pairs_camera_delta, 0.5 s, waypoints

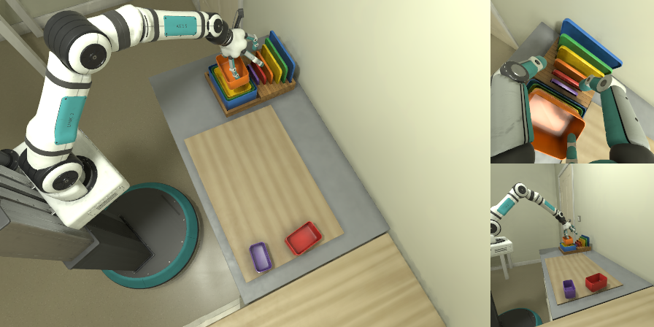R 8 -421 1120, 48 1 88, 18 98 -11, 149, tips 0 -74 147, 29 -9 147, 44 61 147, -59 78 142, -93 -27 142. Base. Camera 1104, 2 -35 -94

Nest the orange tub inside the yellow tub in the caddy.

position x=+1 y=+2 z=-1 rotation rx=-0.5 ry=-0.1 rz=+0.1 grip=+2 index index_x=+0 index_y=+0 index_z=+0 middle middle_x=+0 middle_y=-1 middle_z=+0 ring ring_x=+2 ring_y=+5 ring_z=+0 little little_x=-5 little_y=-8 little_z=-4 | base forward=+0 left=+0 turn_left=+0.0
